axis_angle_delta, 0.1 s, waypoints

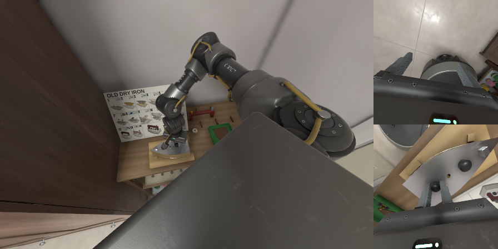R 388 -213 879, 0 0 -100, 82 57 0, 22. L -57 452 488, 0 0 -100, 93 -36 0, 110. Base. Head -40 55. Camera 106 -47 1527, 44 -37 -82, -64 -77 0

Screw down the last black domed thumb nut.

right position: 0.0 0.0 0.0; rotation: 0.00 0.00 -1.00 19.5; gripper: 1.7
left position: 0.0 0.0 0.0
base: 0.0 0.0 0.0
head: 0.3 0.0
